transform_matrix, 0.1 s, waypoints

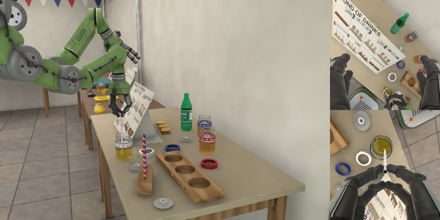R 488 199 211, 4 7 -100, -91 41 0, 3, tips 18 -8 147, 18 10 147, -18 6 145, -18 -6 145. L 551 384 414, 51 13 -85, 63 -73 27, 126, tips 18 74 147, 18 -74 147, -18 -74 147, -18 74 147. Base. Camera 274 -1036 543, 31 92 -25, 95 -33 -1
right matrix: -0.407 -0.913 0.037 0.488 -0.910 0.409 0.074 0.199 -0.083 -0.004 -0.997 0.211; gripper: 0.003; thumb: 0.018 -0.008 0.147; index: 0.018 0.010 0.147; middle: -0.018 0.006 0.145; ring: -0.018 -0.006 0.145
left matrix: 0.587 0.626 0.513 0.551 0.667 -0.733 0.132 0.384 0.459 0.265 -0.848 0.414; gripper: 0.126; thumb: 0.018 0.074 0.147; index: 0.018 -0.074 0.147; middle: -0.018 -0.074 0.147; ring: -0.018 0.074 0.147
base: 0.000 0.000 0.000

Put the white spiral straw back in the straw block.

right matrix: -0.408 -0.912 0.040 0.473 -0.909 0.410 0.072 0.179 -0.082 -0.007 -0.997 0.211; gripper: 0.000; thumb: 0.018 -0.002 0.144; index: 0.017 0.001 0.144; middle: -0.018 0.000 0.143; ring: -0.018 0.000 0.144
left matrix: 0.588 0.626 0.513 0.551 0.665 -0.734 0.134 0.383 0.460 0.262 -0.848 0.415
